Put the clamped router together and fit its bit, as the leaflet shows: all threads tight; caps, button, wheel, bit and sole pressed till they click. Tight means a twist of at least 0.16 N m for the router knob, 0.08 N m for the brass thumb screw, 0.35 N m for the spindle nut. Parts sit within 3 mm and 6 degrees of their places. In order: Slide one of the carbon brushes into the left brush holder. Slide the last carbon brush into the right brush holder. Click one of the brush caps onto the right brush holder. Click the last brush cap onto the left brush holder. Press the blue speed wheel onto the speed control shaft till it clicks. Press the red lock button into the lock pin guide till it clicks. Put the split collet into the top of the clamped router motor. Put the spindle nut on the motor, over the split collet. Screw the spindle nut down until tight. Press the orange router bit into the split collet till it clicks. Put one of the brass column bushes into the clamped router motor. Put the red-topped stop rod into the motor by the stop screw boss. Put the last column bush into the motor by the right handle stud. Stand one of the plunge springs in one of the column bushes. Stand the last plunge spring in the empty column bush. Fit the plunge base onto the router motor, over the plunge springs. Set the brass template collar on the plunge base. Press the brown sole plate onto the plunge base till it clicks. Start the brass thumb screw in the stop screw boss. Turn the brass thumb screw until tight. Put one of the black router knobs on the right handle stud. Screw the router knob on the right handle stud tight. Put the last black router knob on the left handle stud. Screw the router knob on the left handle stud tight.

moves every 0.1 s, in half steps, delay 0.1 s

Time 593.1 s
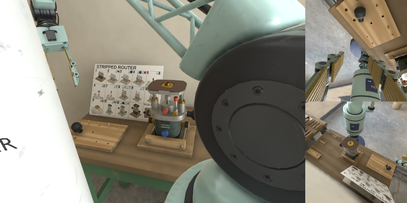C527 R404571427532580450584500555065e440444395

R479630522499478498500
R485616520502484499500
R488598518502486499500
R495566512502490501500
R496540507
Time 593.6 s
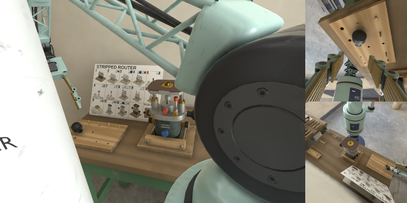C527 R398602432544577455571500570065e428469400

R502516506
R501506504502500501500
hold
hold
R503512497
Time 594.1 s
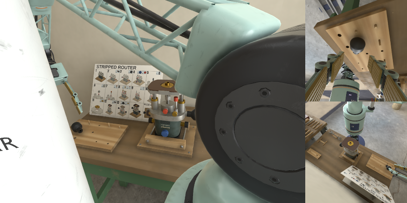C527 R398604433544578456571500570065e428470401

R506526492
R508542492
R508550492
R507554494
R501550498
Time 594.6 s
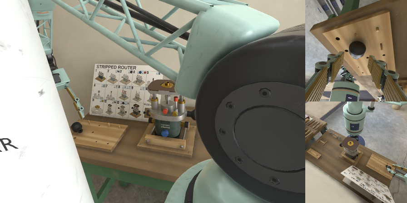C527 R400613431544578456571500570065e426475402

R500536500
R500522500501500502474
R500510500
hold
hold
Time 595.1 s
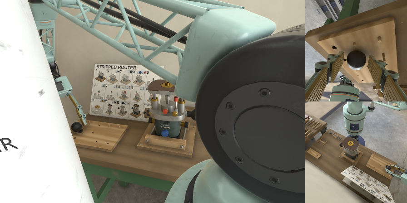C527 R400621431544578455571500570058e426479403

hold
hold
hold
hold
R500490500500500500490
R500480500
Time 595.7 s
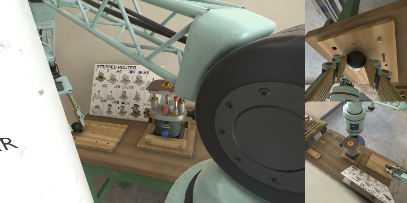C527 R400620431544578456571500570046e426478403

R500470500
R504466501
R518464499496496499500
R541466498488490501500
R577468495478480502500
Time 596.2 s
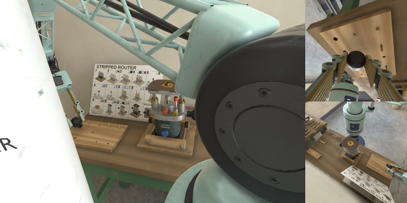C527 R404612431544578455569503573046e429471402

R610466492468474504500
R630466491463472508500
R639468493459472509500
R643470492457472511500
R643474492457472511500
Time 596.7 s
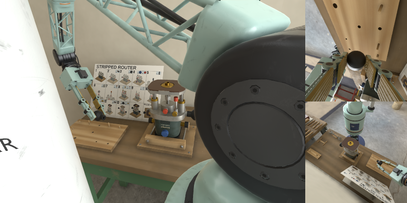C527 R441603428550565443545538581046e444462410

R640472491456474513500
R636476492458476515500
R622480493462482514500
R599484493468486512500
R569488497477488508500
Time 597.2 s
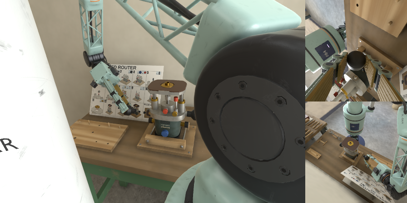C527 R472597426551552432524568570046e462459420

R543492497486492504500
R518496499494496502500
R506500500
hold
hold
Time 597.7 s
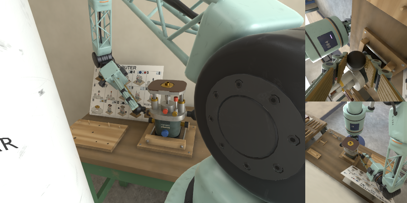C527 R476596426552550431522571567046e465459422

R504502499499498498500
R508502498
R509502496499498498500
R510500497499500498500
R510500497
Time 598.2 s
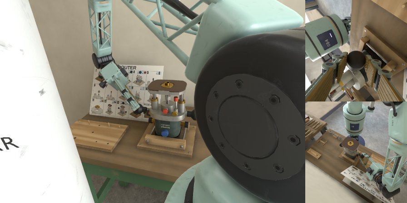C527 R478597425553549431522570567046e465459422

R508500498
hold
R502500499
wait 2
R502500499
R503500497
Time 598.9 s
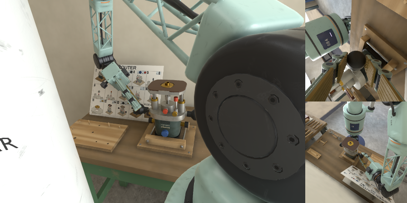C527 R479597425553549431522571567046e465459422

R505500497
R507500496
R508500498
R505502497
hold
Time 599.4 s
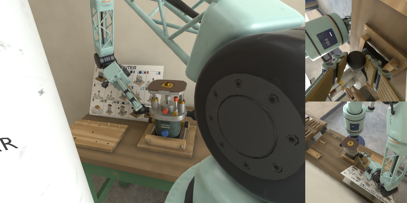C527 R480597425553549431522571567046e466458422

hold
R503502497500500500514
hold
hold
hold
hold
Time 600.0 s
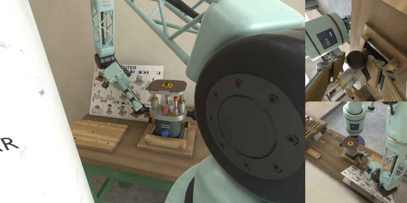C527 R481597424553549431522571567060e467458422

hold
R492500502
R483500505
R473500509
R468500510
R462502512
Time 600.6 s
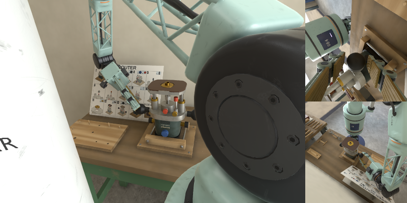C527 R476597426553549431522570567060e464460422

R458500513
R454498514501496502500
R450492513500490506500
R445472510491478515500
R448450505483464521500
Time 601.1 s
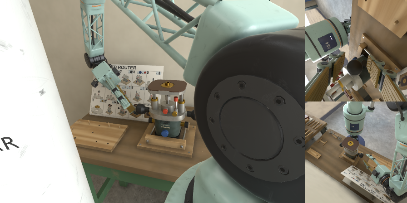C527 R463594429556550434513573567060e456462418

R475436492471454524500
R505434480461450525500
R525448475452450521500
R526462475449452517500
R526480475446454514500
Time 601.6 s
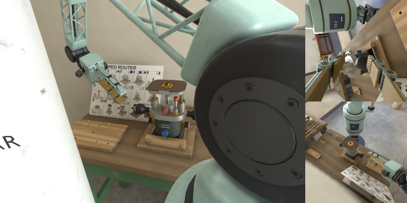C527 R462581425570545445474588539060e448454408

R526488475443456511500
R525494475440460507500
R525500475439462505500
R525500477437464504500
R523500476436466502500
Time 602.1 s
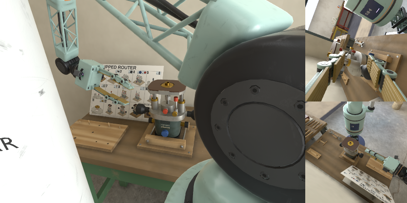C527 R469578419585526455461589478060e438459405

R523502478434470501500
R524506479434472499500
R525526493437478498500
R526546506446484498500
R523556519464492497500
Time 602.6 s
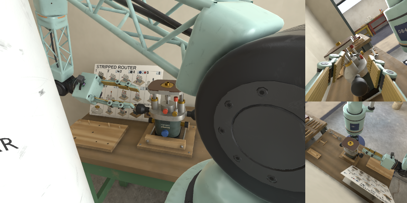C527 R476583415595503469473555421060e429474404

R516552523485498500500
R509548527498500501500
R508546525
R507542521
R507534519
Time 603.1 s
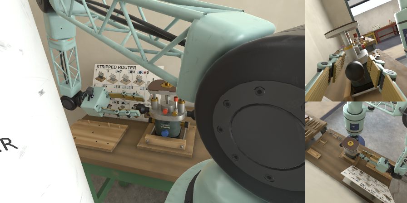C527 R479596422595499469474550417060e430489411

R504518509
R501506504
hold
hold
hold
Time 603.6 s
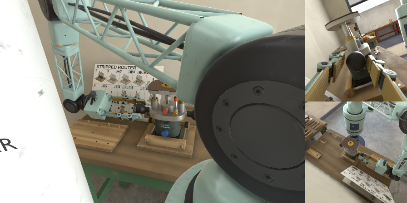C527 R480598423595500470474550417060e430491411

R500500500500500500479
hold
hold
hold
hold
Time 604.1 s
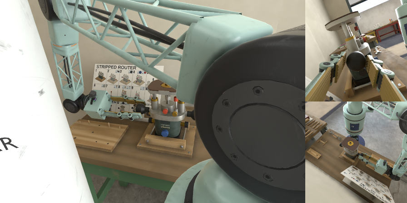C527 R480598423595500470474550417046e430491411

hold
hold
hold
R502500499533500491490
R502500499565500481500
R502500499578500476500
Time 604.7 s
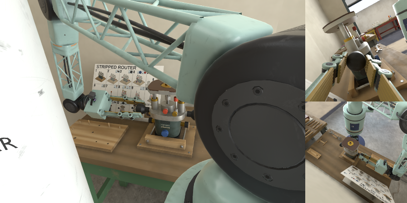C527 R480598423595500470480575436045e430490411

R502500499576500476500
R502500499576500476500
R504500499578500476500
R504500499578500476500
R504500499578500476500
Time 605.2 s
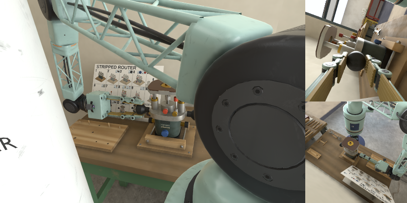C527 R480598423596500470498600495045e430490411

R502500499578500476500
R504500499578500476500
R504500499578500476500
R504500499578500476500
R504500499578500476500
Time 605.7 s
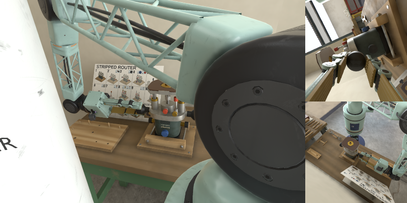C527 R480598423595500470519576562045e430491411

R504498499578500476500
R504498499578500476500
R504498499578500476500
R504498499578500476500
R504498499578500476500
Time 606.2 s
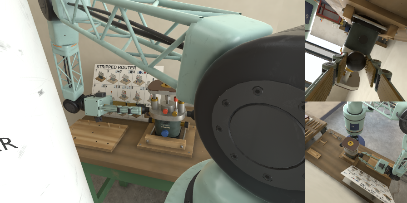C527 R480598423595500470530510595045e430491411

R504498499578500476500
R504498499576500476500
R504498499576500476500
R504498499578500476500
R504498499578500476500
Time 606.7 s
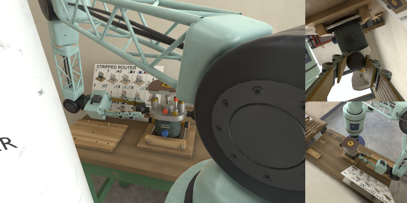C527 R480598423595500470524439576045e430491411

R504500499578500476500
R504500499578502476500
R504500499578502476500
R504500499578500476500
R504500499578500476500
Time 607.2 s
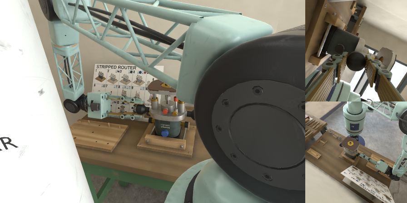C527 R480598423595500470504401515045e431491412

R504500499578500476500
R504500499578500476500
R504500499578500476500
R504500499578500476500
R504500499578500476500
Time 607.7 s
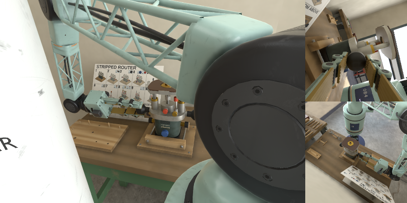C527 R480598423595500470483418446045e431490411

R504500499576500476500
R504500499559500481500
R504500499530500490500
hold
hold
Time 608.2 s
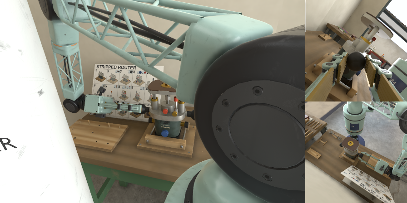C527 R480598423595500470474450417045e431490411

R502500499498500501510
hold
hold
R502500499492500502500
R500500500466500511500
R498500501437500520500
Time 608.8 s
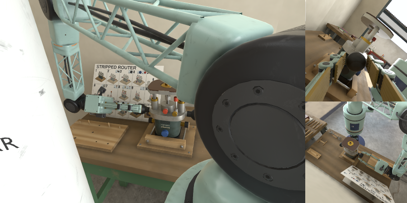C527 R480598423595500470475446420056e431490411

R498500501422500524500
R500500500420500525500
R500500500422500524500
R500500500422500524500
R500500500422500524500
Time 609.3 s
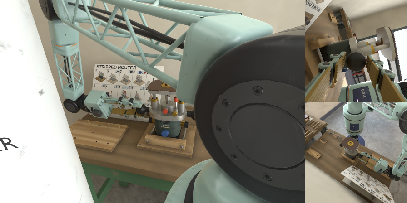C527 R480598423595500470495402483056e431490412

R500500500422500524500
R500500500424500524500
R500500500424500524500
R500500500422500524500
R500500500422500524500
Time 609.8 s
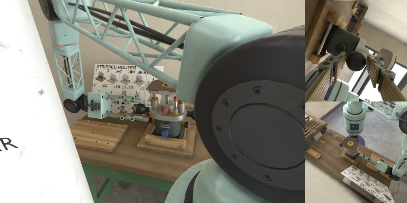C527 R480598423595500470516416552056e431491412

R500500500422500524500
R500500500422500524500
R500500500422500524500
R500500500424500524500
R500500500424500524500
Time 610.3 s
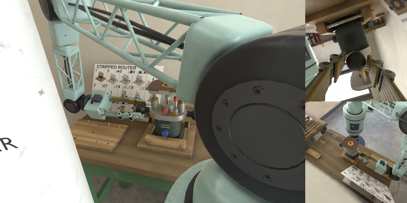C527 R480598423595500470529470591056e431491412

R500500500422500524500
R500500500422500524500
R500500500422500524500
R500500500422500524500
R500500500422500524500
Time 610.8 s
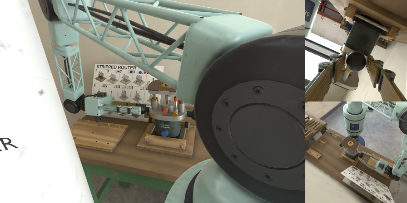C527 R480598423595499470527543586056e430491411

R500500500424500524500
R500500500424500526500
R500500500422500526500
R500498500422500524500
R500500500422500524500
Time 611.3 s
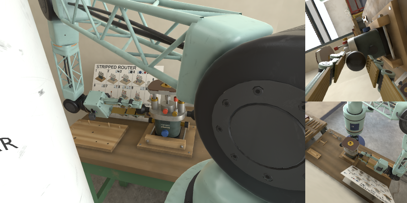C527 R480598423595500470511593534056e430490411

R500500500422500524500
R500500500422500524500
R500500500424500524500
R500500500424500524500
R500500500422500524500
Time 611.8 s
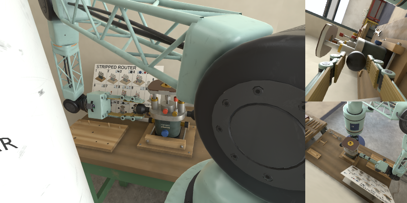C527 R480598423595500470489592464056e431490411

R500500500422500524500
R500500500422500526485
R500500500443500519500
R500500500473500509500
hold
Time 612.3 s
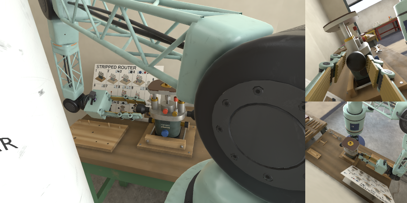C527 R480598423595500470474550417046e431490411

R500500500502500499500
R500500500523500492500
R500500500554500484492
R500500500575500477500
R500500500580500475500
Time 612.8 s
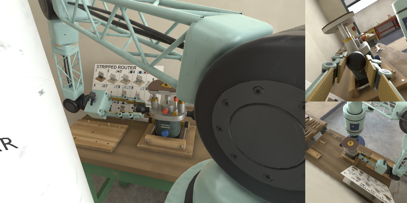C527 R480598423595500470479571433046e430490411

R501500502578500476504
R501500502578500476500
R501500502578500476500
R501500502578500476500
R501500502578500476500
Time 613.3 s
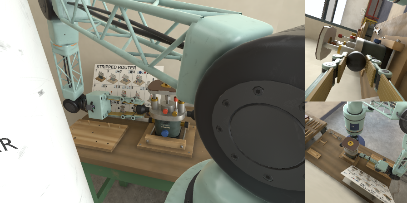C527 R480598423596500470499600498046e430490411

R501500502578500476500
R501500502578500476500
R501498502578500476500
R501498502578500476500
R501498502578500476500
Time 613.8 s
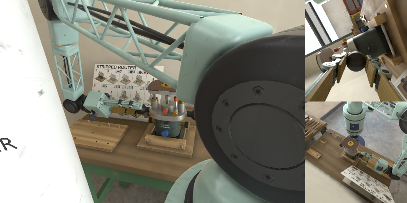C527 R480598423596500470522568570046e430490411

R500498500576500476500
R500498500576500476500
R500498500578500476500
R502498499578500476500
R502498499578500476500
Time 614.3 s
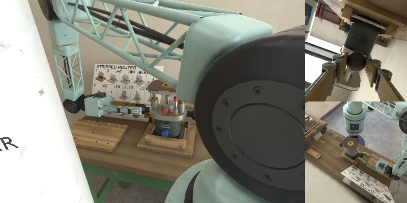C527 R480599423595500470530507595046e430491411

R502498499578502476500
R500498500578502476500
R500498500578500476500
R500498500578502476500
R502498499578502476500
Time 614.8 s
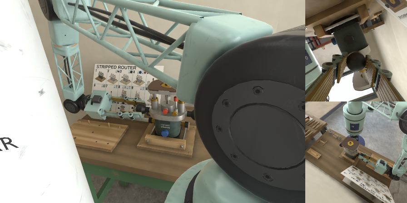C527 R480598423595500470523437574046e431491412

R502498499578500476500
R501498498578500476500
R499498498578500476500
R499498498578500476500
R501500498578502476500
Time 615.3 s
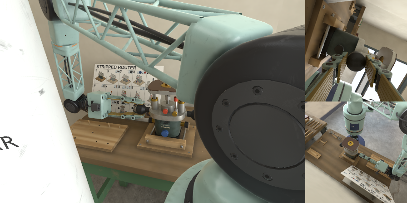C527 R480598423595500470501400505046e431491412

R501500498576502476500
R501500498576500476500
R501500498578500476500
R501500498578500476500
R501500498578500476500
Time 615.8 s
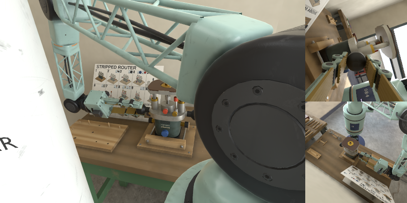C527 R480598423595500470480424438046e431490412

R502500499569500478500
R502500499540500488500
hold
hold
R500500500500500500510
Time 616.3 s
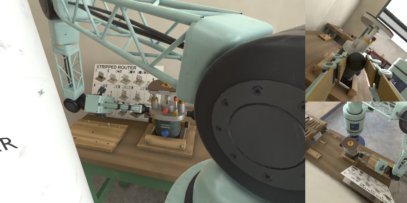C527 R480598423595500470474450417046e431490412

hold
R502500499498500501500
R502500499492500502500
R500500500466500511500
R498500501437500520500
R500500500422500524500
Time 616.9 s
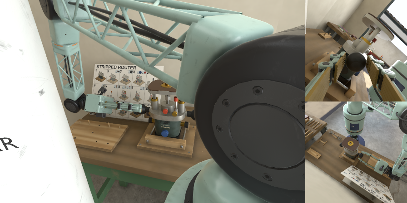C527 R480598423595500470478430432056e431490412

R500502500420500525500
R500502500422500524500
R500500500424500524500
R500498500422500524500
R500500500422500524500
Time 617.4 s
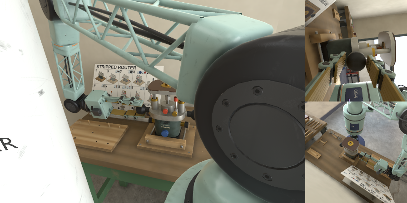C527 R480598423595500469499400497056e431490412

R500500500422500524500
R500500500424500524500
R500500500424500524500
R500500500422500524500
R500500500422500524500
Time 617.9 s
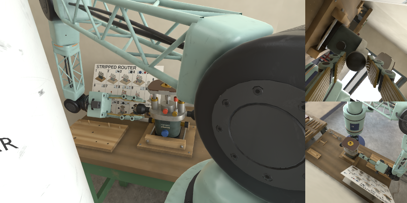C527 R480598423595500469518420558056e431491412

R500500500422500524500
R500500500422500524500
R500500500422500524500
R500500500422500524500
R500500500422500524500
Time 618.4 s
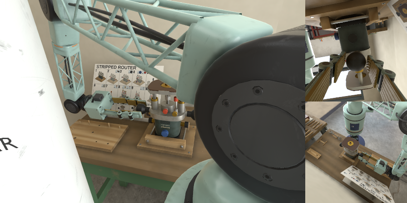C527 R480598423595499470530484594056e431491412

R500500500422500524500
R500500500424500526500
R500500500424500526500
R500498500422500524500
R500500500422500524500
